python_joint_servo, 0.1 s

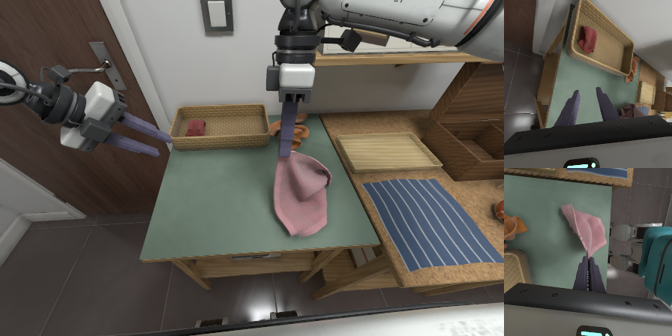R joints 105 25 -93 85 -63 100 -18, 432 -102 987, -25 2 -97, -95 18 25, 3. L joints 93 64 -90 106 -77 57 -118, 519 195 944, 31 -51 -80, 29 -76 59, 40. Torso joints 310. Base. Head -5 50. Camera 147 -7 1274, 64 -6 -77, -9 -100 0
right.servo_j([1.841, 0.444, -1.632, 1.486, -1.102, 1.750, -0.314])
right.gripper.move(0.003)
left.servo_j([1.618, 1.120, -1.572, 1.854, -1.341, 0.996, -2.060])
left.gripper.move(0.040)
torso.move(0.310)
base.move(0.000, 0.000, 0.000)
head.move(-0.088, 0.874)

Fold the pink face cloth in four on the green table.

right.servo_j([1.916, 0.378, -1.615, 1.386, -1.092, 1.796, -0.260])
right.gripper.move(0.006)
left.servo_j([1.549, 1.167, -1.562, 1.874, -1.214, 0.892, -1.846])
torso.move(0.309)
